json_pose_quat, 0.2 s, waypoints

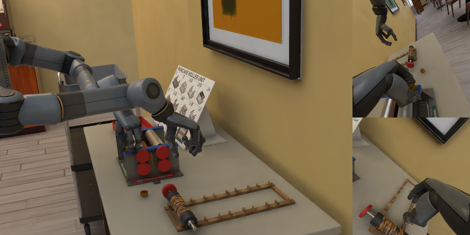R 655 -338 188, -1 0 -100, 99 17 -1, 34, tips 17 21 124, 26 72 125, 6 72 124, -13 40 67. L 509 -78 125, 0 0 -100, -50 87 0, 23, tips 23 -27 123, 25 -65 124, 6 -67 125, -13 -42 58. Base. Camera 455 -1486 666, 15 94 -31, 98 -18 -8
{"right": {"position": [0.655, -0.338, 0.188], "rotation": [0.003, -0.645, -0.764, 0.005], "gripper": 0.034, "thumb": [0.017, 0.021, 0.124], "index": [0.026, 0.072, 0.125], "middle": [0.006, 0.072, 0.124], "ring": [-0.013, 0.040, 0.067]}, "left": {"position": [0.509, -0.078, 0.125], "rotation": [0.002, 0.259, -0.966, 0.001], "gripper": 0.023, "thumb": [0.023, -0.027, 0.123], "index": [0.025, -0.065, 0.124], "middle": [0.006, -0.067, 0.125], "ring": [-0.013, -0.042, 0.058]}, "base": [0.000, 0.000, 0.000]}

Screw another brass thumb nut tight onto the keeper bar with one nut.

{"right": {"gripper": 0.035, "thumb": [0.017, 0.020, 0.123]}, "left": {"position": [0.509, -0.080, 0.125], "rotation": [0.002, 0.412, -0.911, 0.002], "gripper": 0.032, "thumb": [0.018, -0.022, 0.123], "index": [0.026, -0.072, 0.124], "middle": [0.006, -0.070, 0.125], "ring": [-0.013, -0.041, 0.063]}}
